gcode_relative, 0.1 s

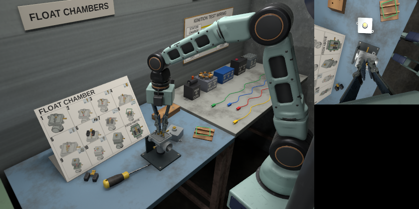R 433 188 150, 0 0 -100, -74 -68 0, 9. Base. Camera -198 622 719, 71 -47 -52, -56 -82 -3

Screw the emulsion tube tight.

G91 G1 X0.0 Y0.6 Z0.1 A0.0 B0.0 C5.3 S23.4
